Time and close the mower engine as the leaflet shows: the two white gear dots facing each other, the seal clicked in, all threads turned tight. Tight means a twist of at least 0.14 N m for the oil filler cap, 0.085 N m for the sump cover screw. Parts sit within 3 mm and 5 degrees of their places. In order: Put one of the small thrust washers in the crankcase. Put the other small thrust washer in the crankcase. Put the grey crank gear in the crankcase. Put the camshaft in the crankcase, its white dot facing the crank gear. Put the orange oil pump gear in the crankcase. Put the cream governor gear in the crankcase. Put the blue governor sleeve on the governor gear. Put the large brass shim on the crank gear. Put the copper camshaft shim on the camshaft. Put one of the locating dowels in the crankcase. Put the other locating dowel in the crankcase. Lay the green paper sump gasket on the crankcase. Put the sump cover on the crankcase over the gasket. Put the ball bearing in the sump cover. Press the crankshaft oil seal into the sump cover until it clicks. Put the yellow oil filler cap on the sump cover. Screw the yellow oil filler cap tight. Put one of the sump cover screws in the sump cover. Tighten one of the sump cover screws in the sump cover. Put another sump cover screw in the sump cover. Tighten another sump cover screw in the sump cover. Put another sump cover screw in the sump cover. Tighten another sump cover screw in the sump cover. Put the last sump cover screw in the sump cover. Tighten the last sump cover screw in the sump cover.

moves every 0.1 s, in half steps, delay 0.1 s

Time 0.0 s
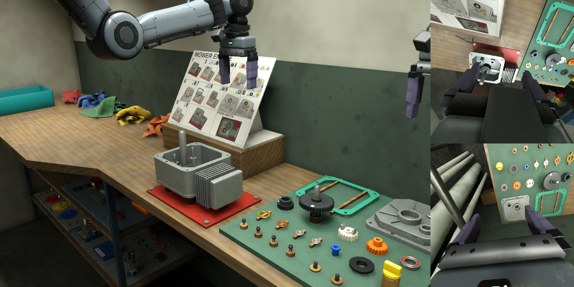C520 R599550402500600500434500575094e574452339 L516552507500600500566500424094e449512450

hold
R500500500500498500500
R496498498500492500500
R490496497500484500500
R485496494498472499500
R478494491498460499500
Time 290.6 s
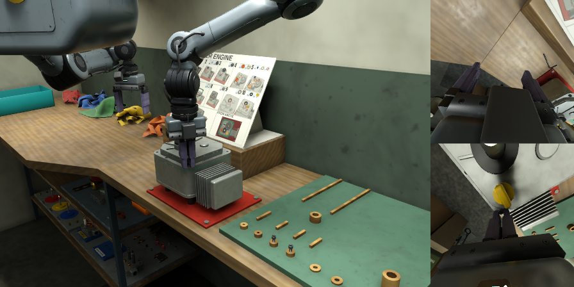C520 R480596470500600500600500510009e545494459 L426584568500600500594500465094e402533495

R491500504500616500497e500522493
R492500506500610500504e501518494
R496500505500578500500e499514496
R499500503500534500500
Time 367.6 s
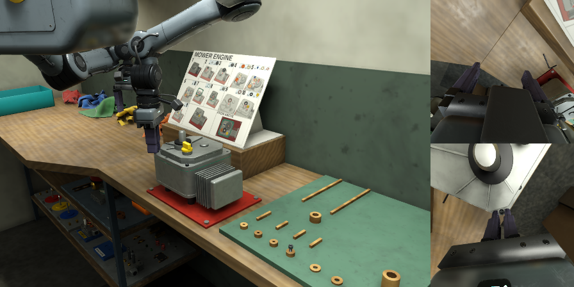C520 R454596500501600500498500400013e514492477 L426584568500600500594500465094e401533495

R499500496500450500500
R502500499500482500500
hold
hold
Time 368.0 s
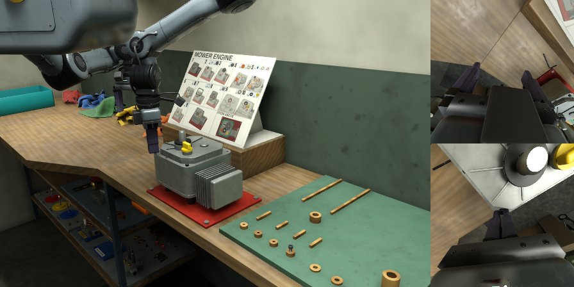C520 R454596499501600500529500404008e513489478 L426584568500600500594500465094e401533495

hold
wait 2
R501500502500524500500
R501500504500548500500
R501500504500558500500
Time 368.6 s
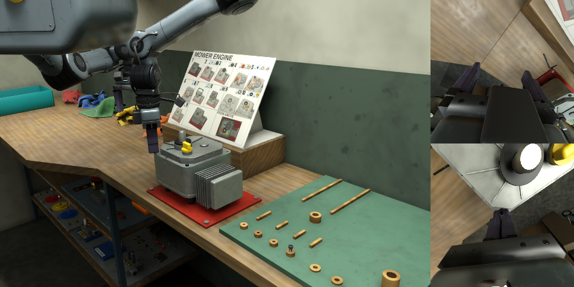C520 R454596500500600500512500401008e514491477 L426584568500600500594500465094e401533495

R501500504500558500500
R501500504500556500500
R501500504498552501500e501512497
R501500504498534501500
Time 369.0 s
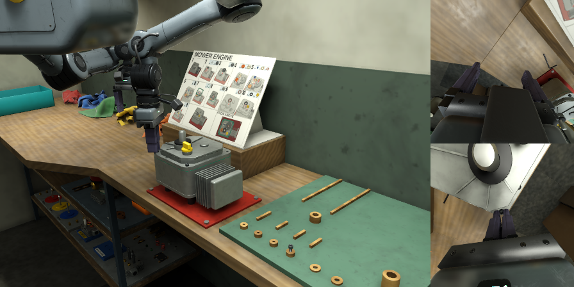C520 R454596501500600499471499404008e515495476 L426584568500600500594500465094e401533495

hold
hold
R500500500500502500510
R500500500500502500505
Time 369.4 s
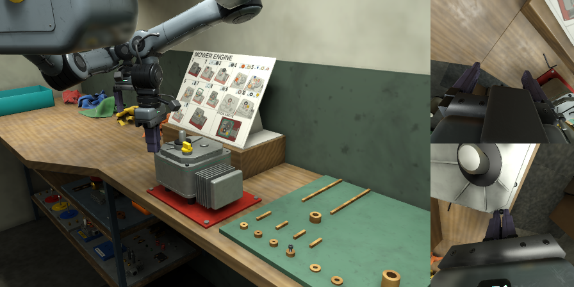C520 R454596501500600499465499406008e515495476 L426584568500600500594500465094e401533495

hold
hold
hold
hold
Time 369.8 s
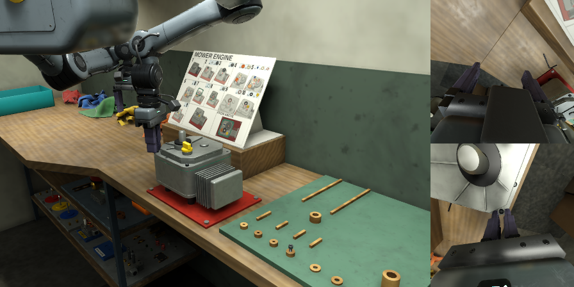C520 R454596501500600499465499406013e515495476 L426584568500600500594500465094e401533495

R500500500
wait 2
R500472500502500499500
R500442500
R501416502503498501500e509430511
R505404497500496500500e508400512
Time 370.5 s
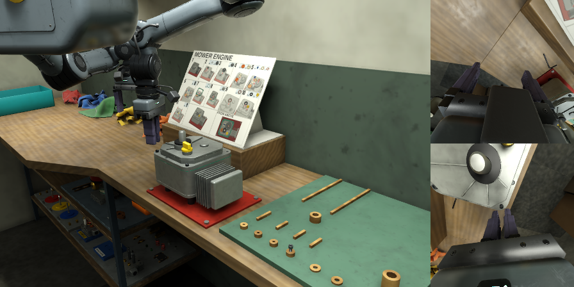C520 R454585501500600501465501406013e517487477 L426584568500600500594500465094e401533495

R520420479500486500500e523408502 Le501504497
R538450460500474500509e542440484
R560488435497462499500
R571518423497454499500
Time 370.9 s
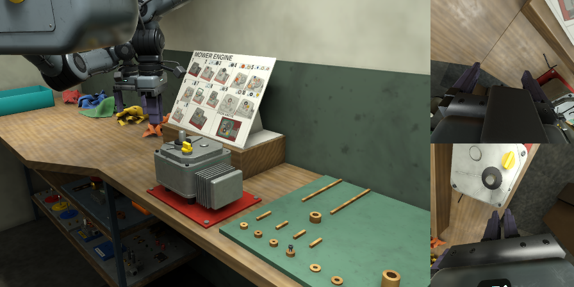C520 R462573492500600500483500401017e526473475 L426584568500600500594500465094e401534495

R577534417500450500500
R579538416500448500500e576508456
R580538415500446500500e575506450
R579536416500446500500e573508444
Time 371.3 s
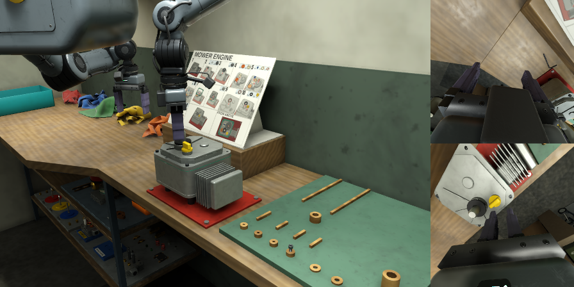C520 R479581474500600501523501403022e542475465 L426584568500600500594500465094e401534495

R579536416500448500500
R579538416500448500500e578538412
R579538416500448500500e588556383
R580536415499446498500e585558361
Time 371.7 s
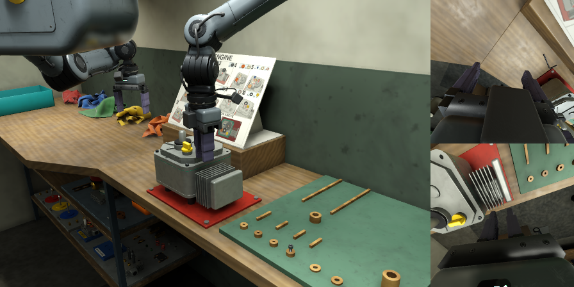C520 R497589456499600501559501419022e560482445 L426584568500600500594500465094e402534495

R580536418499446498500e571548347
R580538418500446500500e557534330
R580538415500446500500e542512325
R580536415502446499500e523492333
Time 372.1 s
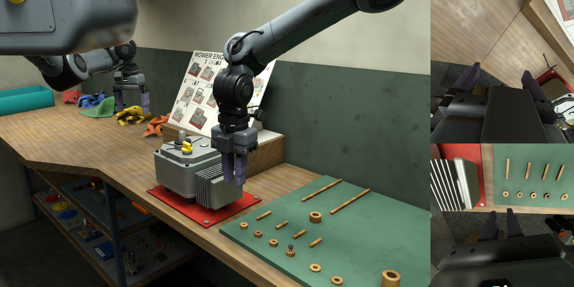C520 R514597437499600500586500449022e573490409 L426584568500600500594500465094e401534495

R581536417502446499500e507478346
R580538418500448500500e495474364
R573542422500450500500e488476392
R565546432500454500500
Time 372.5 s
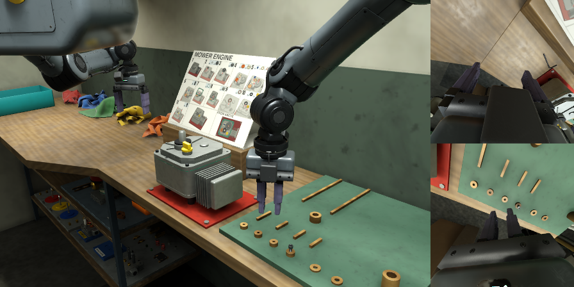C520 R531606419500600500599500485022e573485380 L426584568500600500594500465094e402534495

R543550457500470500500
R520548479502486499500
R504532495502494499500
hold
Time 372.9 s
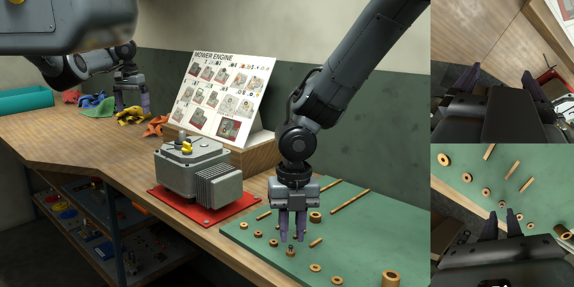C520 R537615412500600500600500500022e572486378 L426584568500600500594500465094e402534495

hold
hold
hold
hold
R500516500498500501500
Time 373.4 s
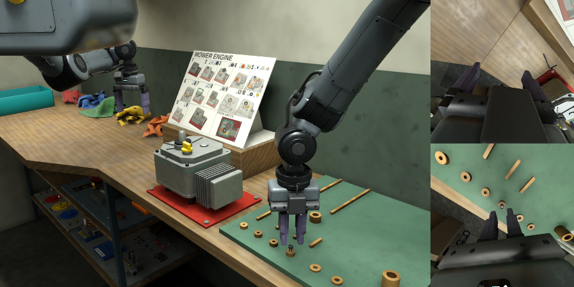C520 R537615412500600500600500500022e572486378 L426584568500600500594500465094e402534495

R500530500
R500528500
R500518500
hold
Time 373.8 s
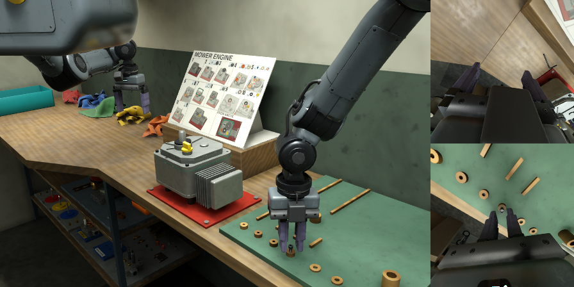C520 R537621412500600499600500500022e572489383 L426584568500600500594500465094e402534495

hold
R500500500500500500484
hold
hold
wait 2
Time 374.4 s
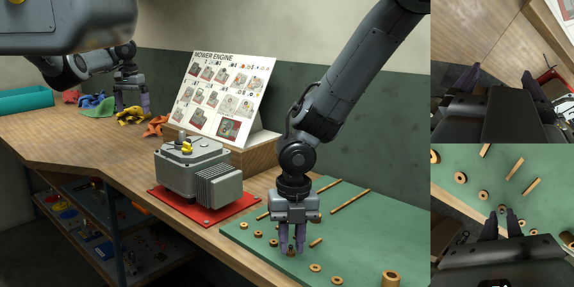C520 R537621413500600500600500500014e572490383 L426584568500600500594500465094e402534495

hold
hold
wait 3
R500480500
R499460503500498500500
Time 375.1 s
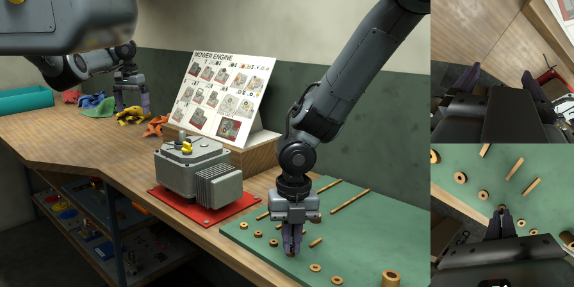C520 R537619413500600499600500500009e572489382 L426584568500600500594500465094e402534495

R494454523502486499500
R483458547501468502500
R474458576500450500500
R468454596500438500500
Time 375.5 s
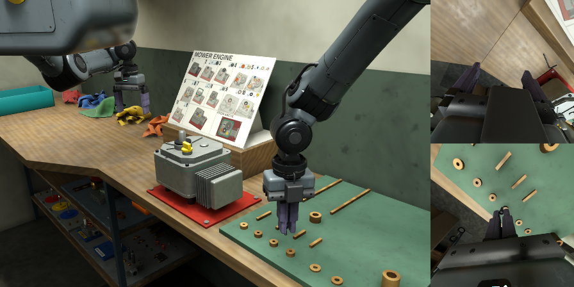C520 R534610422500600500597500522009e573487383 L426584568500600500594500465094e402534495

R464450608500432500500
R465448610500430500500
R464448608500428500500
R463450609499428498500
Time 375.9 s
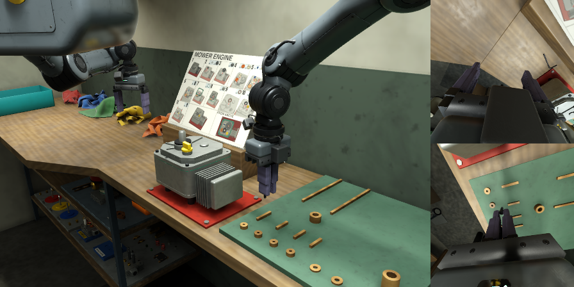C520 R526598446499600501572500569009e574489403 L426584568500600500594500465094e402534495

R463450609499430498500
R464448611500430500500
R465448610500428500500
R464450608498428501500
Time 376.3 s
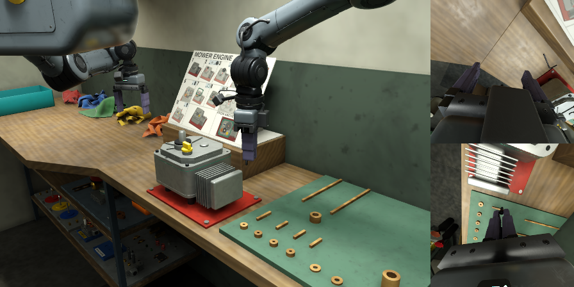C520 R518587470500600500526500597009e569487427 L426584568500600500594500465094e402534495

R463452607500430500500e459466597
R465458603500434500500e454456593
R471490587500444500500e455476576
R479526565500458500500e460506556
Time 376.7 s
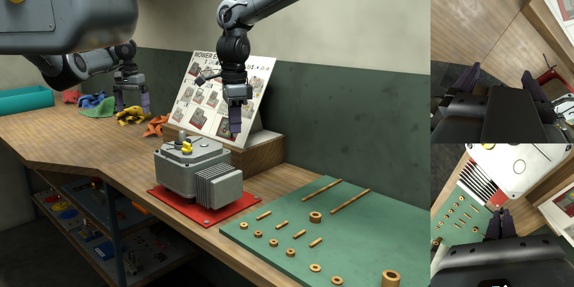C520 R511579492500600499477501597009e559480447 L426584568500600500594500465094e401534495

R487550535500476500500e473522532
R496556512e484528516
R500536500502498499500
hold
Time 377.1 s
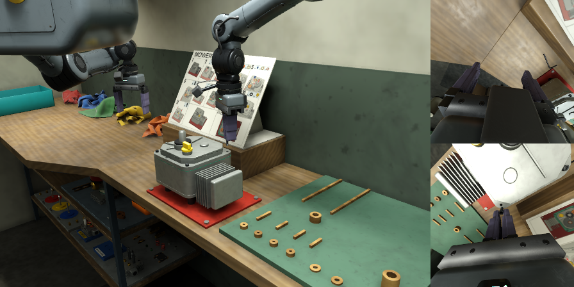C520 R509589497500600499466501594009e555485452 L426584568500600500594500465094e401534495

hold
hold
hold
R502510499
R501518497
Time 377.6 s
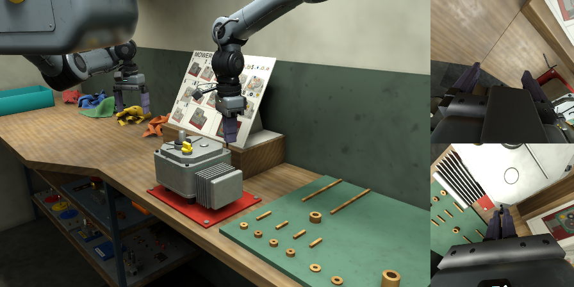C520 R509590497500600500466500594009e555485452 L426584568500600500594500465094e401534495

R499520496
R500518500501500502500
R499518503
R498516501
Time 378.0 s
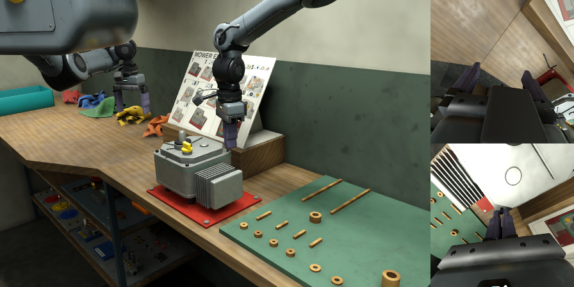C520 R509594497500600500466500594009e554488451 L426584568500600500594500465094e401534495

R498510501
hold
hold
R502500496500540500500
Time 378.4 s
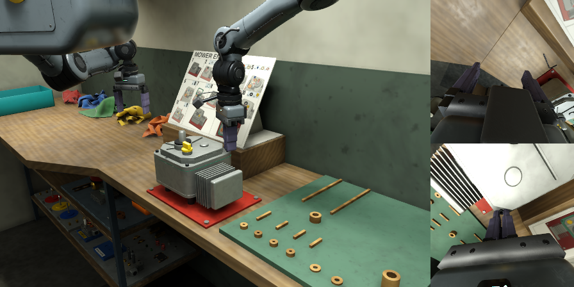C520 R509595497499600500466500594008e554489452 L426584568500600500594500465094e401534495

R503500493500582500500
R500500493498594501500
R500500493498594501500
R498500494500594500500
